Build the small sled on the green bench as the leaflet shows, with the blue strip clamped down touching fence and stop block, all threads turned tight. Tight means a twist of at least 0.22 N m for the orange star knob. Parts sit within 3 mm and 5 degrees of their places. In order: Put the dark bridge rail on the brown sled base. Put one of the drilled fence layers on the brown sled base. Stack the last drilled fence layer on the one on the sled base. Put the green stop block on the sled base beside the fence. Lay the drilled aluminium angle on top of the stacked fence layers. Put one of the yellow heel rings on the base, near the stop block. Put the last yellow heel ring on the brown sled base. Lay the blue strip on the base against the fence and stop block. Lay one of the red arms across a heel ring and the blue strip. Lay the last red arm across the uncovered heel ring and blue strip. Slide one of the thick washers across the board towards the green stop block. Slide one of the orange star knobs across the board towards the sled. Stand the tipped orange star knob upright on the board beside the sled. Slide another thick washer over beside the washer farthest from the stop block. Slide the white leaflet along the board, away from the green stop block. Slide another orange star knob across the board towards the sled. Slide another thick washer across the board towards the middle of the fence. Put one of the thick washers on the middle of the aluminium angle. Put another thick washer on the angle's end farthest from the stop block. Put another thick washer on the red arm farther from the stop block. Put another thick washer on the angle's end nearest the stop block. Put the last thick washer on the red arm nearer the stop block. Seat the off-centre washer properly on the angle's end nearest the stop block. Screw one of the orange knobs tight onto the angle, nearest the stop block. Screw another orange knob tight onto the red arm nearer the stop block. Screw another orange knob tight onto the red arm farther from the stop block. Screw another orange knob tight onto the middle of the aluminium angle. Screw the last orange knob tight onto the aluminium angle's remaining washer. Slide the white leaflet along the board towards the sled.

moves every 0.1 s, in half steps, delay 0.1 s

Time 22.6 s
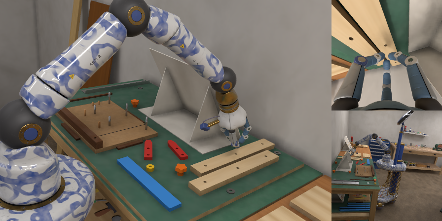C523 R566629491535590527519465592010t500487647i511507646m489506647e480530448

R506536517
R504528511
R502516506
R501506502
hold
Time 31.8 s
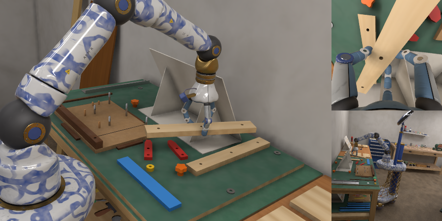C523 R533618495500600501481500598049t500456647i522516644m479516644e469525453

R416498561500538500500
R418498560501536502500
R416498561501536502500
R416498561501536502500
R416498561501536502500
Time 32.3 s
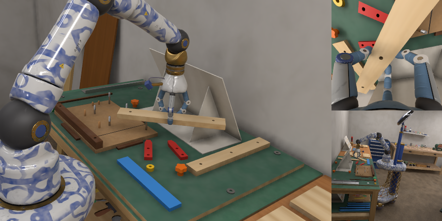C523 R510618511500600500515500599049t500456647i522516644m480516644e456522459

R418498560500536500500
R416498563500538500500
R416498561501536502500
R416498561501536502500
R418498560502536499500
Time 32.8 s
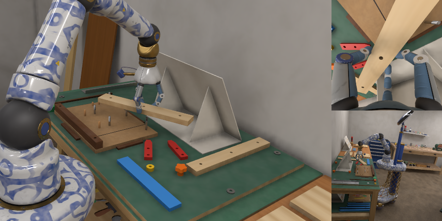C523 R487618528500600500548500588049t500456647i522516644m480516644e445523466

R418498560502536499500e453518530
R418498560501536502500e456522531
R424502555501534502500
R434508547501530502500
R460520530502518499500
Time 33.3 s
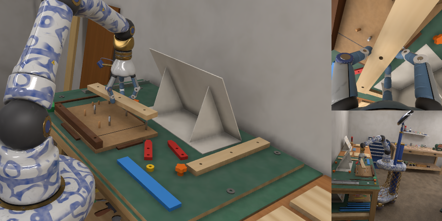C523 R465618543500600500574500567049t500456647i522516644m480516644e434528473

R483530513502506499500
R496522501
hold
hold
hold
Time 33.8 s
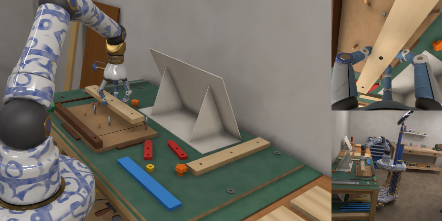C523 R459624547500600500579500561049t500456647i522516644m480516644e431531476

hold
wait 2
R517500511499500503500
R532502524497502503500
R547504534497502503500
R552504538497502503500
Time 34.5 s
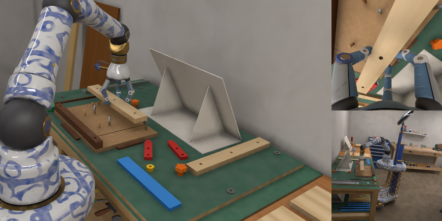C523 R462624550499600499580501561049t500456647i523516644m480516644e434534479

R546504532
R532504522499500503500
R514500510
hold
hold
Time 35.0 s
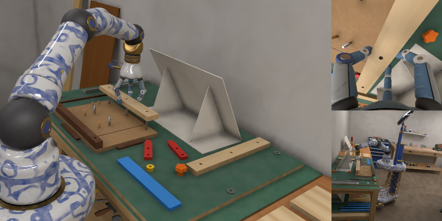C523 R472625557496600497580505560049t500456647i523516644m480516644e442545486

hold
R500500500
R500504500
R500508500
R499510498
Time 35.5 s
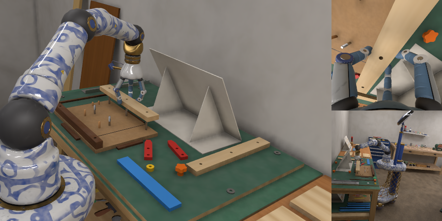C523 R472626557497600497580504560049t500456647i523516644m480516644e442545486

R499510498
R500510500
R500510500
R502508499
R499508498
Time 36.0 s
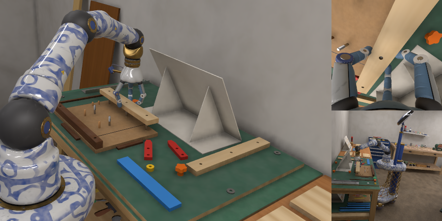C523 R472629557497600497580504560049t500456647i523516644m480516644e442546486

R499510498
R500510500
R500510500
R500508500
R499508498
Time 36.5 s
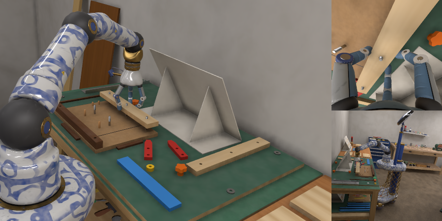C523 R472632557497600497580504560049t500456647i523516644m480516644e443547487

R499510498
R500510500
R500510500
R500510500
R500508500
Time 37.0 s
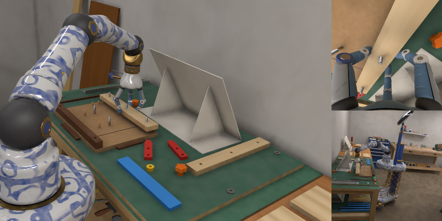C523 R472635557497600497580504560049t500456647i523516644m480516644e443549487

R500508500
R499508498
R499510498
R500510500
R500510500
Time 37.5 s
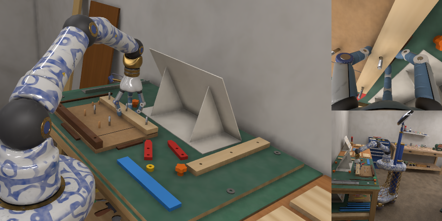C523 R472639557497600497580504560049t500456647i523516644m480516644e443550488

R500506500
R499504498
hold
hold
R500498500
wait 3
R500500500t500516497i498495499m502494499
Rt500503500i500498500m500498500
Rt500499500i501500500m499500500
Rt500498500i502500500m498500500
Rt500498500i503500500m497500500
Rt500498500i503501500m497501500
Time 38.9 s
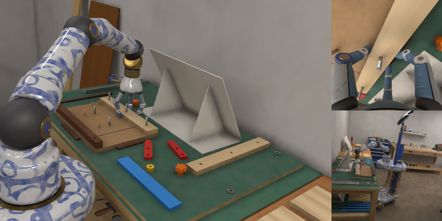C523 R472639557497600497580504560053t500453647i523517645m479517644e443550488

Rt500493499i512505501m487505501
Ri519508501m479508501
Rt500497500i515506502m483506502
Rt500501500m490503501
Rt500504500
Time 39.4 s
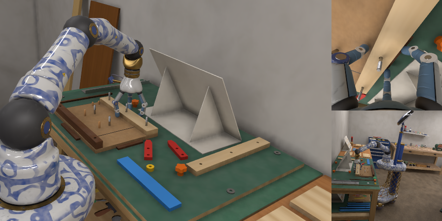C523 R472639557497600497580504560081t500447647i540524646m460524646e443550488

Rt500504500
Rt500504500
hold
hold
R499478498t500497500i503501500m497501500
R499450498
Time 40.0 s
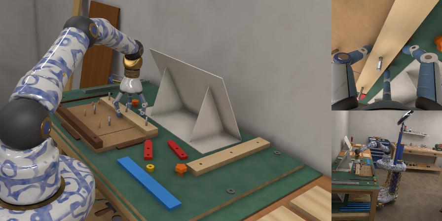C523 R472639557497600497580504560079t500452647i541524647m459524646e443550488

R501420496
R502402489500502500500
R510406462500514500500
R515424431499528498500
R521454405499542498500
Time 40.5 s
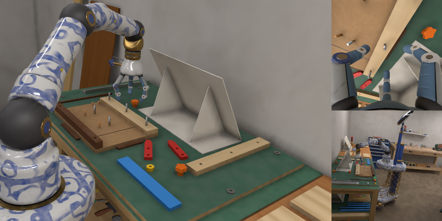C523 R473619554497600498582504557085t500449647i544525647m457525646e442539482

R524482391497548499500
R526496386497550499500
R526500386497550499500
R526500384497550499500
R526500386497548499500e488460443
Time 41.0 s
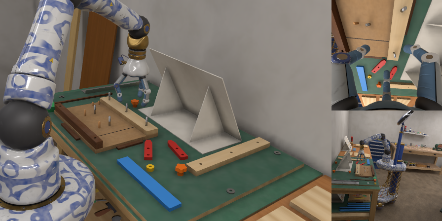C523 R479613526498600499598502518085t500449647i544525647m456525646e438520464

R526502386497548499500
R526502384497550499500
R526502384497550499500
R526500386498550501500
R526500386497548499500
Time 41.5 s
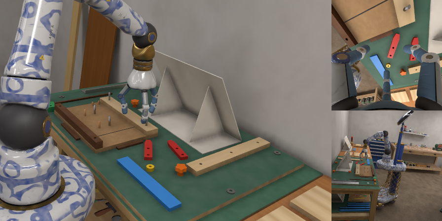C523 R487613496499600500596501473085t500449647i544525647m456525646e436510447

R526502386497548499500
R526502386499550498500
R535502391499550498500
R557500411497546499500
R582500440497540499500
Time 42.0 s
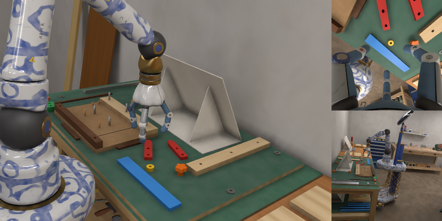C523 R494613466499600501575501433085t500449647i544525647m456525646e437505431

R599500485497524499500
R606500521
R609500541e565550589
R608500546e569556577
R607500548
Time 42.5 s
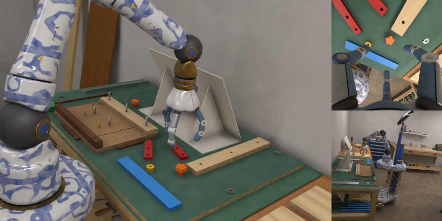C523 R520613464499600500561501421085t500449647i544525647m456525646e450513448

R605500549
R608500550
R608500550
R608504550
R600512553
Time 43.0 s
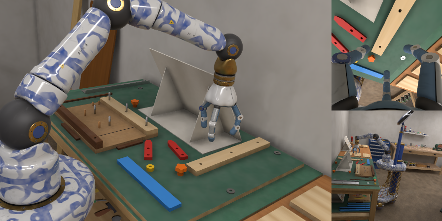C523 R548613477499600499561500421085t500449647i544525647m456525646e472531460

R578536555
R552556555
R529554545
R512542532
R504522516
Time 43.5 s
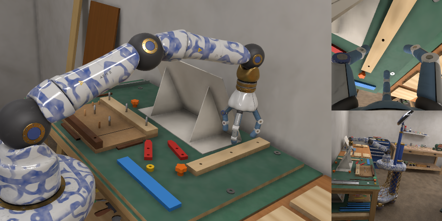C523 R565623490499600499561500421085t500449647i544525647m456525646e490555461

hold
hold
hold
hold
R498476490
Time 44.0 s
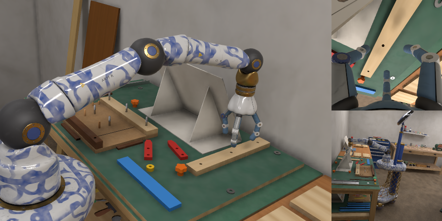C523 R566626492500600500561500421085t500449647i544525647m456525646e491557462

R490454478
R464452460
R434464447
R414478444e411400503
R407492443e413414496
